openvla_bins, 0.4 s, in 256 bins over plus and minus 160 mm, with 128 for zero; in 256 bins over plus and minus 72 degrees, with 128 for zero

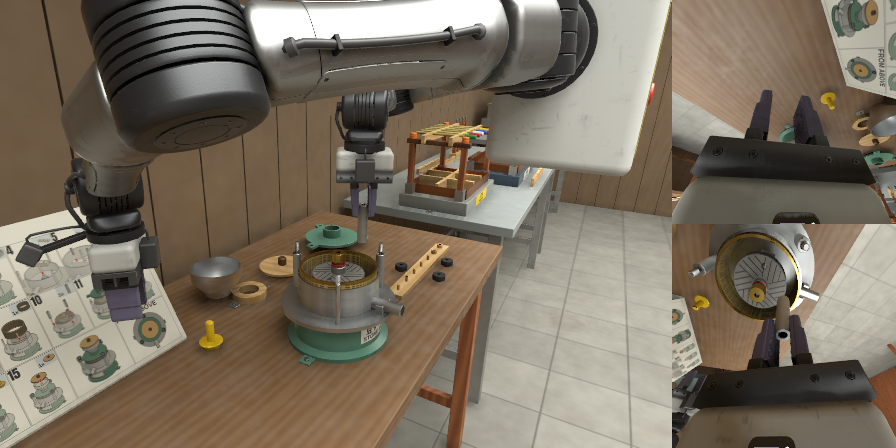R 48 -30 789, 0 94 34, 100 1 -2, 16. L -290 112 620, -1 94 34, -24 -33 91, 30. Base. Camera 505, 1 -94 -34

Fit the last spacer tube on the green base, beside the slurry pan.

100 151 77 128 128 128 0 128 128 128 128 128 128 80 128 128 128
